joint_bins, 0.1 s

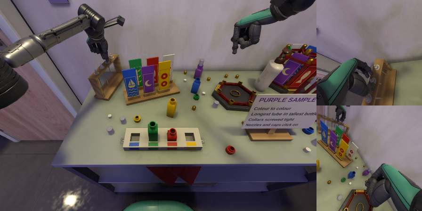R joints 105 60 -81 85 95 -68 -4, 602 -284 1063, 0 0 -100, 87 49 0, 0, tips 21 44 80, 17 48 125, 6 43 74, -10 40 66, -22 39 60. L joints 96 24 -84 47 55 -70 57, 744 260 959, 1 0 -100, -86 -50 -1, 21, tips 15 -29 124, 24 -66 125, 6 -65 125, -10 -41 66, -22 -39 60. Torso joints 230. Base. Head 0 40. Camera 145 0 1278, 66 0 -75, 0 -100 0

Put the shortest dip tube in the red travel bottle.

128 128 128 128 128 128 128 0 128 128 128 128 128 128 128 128 128 128 128 128 128 128 128 127 128 128 128 128 129 128 46 128 128 128 128 128 128 128 128 128 128 128 128 128 128 128 128 128 128 128 128 128
